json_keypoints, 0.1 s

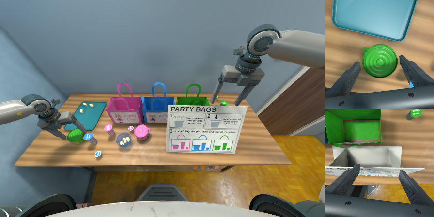R 501 -296 290, 0 0 -100, -15 -99 0, 101. L 445 531 67, -1 -1 -100, 35 -94 1, 101. Base. Head 0 49. Camera 133 1 658, 66 0 -75, 0 -100 0
{"right": {"points": [501.3, -295.9, 409.9, 509.9, -236.6, 289.7, 491.8, -355.7, 290.1]}, "left": {"points": [445.7, 532.4, 186.8, 466.3, 474.3, 67.5, 423.8, 587.2, 66.2]}, "base": [0.0, 0.0, 0.000], "head": [0.001, 0.849]}

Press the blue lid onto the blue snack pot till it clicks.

{"right": {"points": [501.0, -296.3, 409.9, 509.6, -236.9, 289.8, 491.5, -356.0, 290.0]}, "left": {"points": [455.3, 522.7, 233.9, 477.5, 465.2, 114.5, 431.6, 576.8, 113.2]}, "base": [0.0, -0.1, 0.000]}
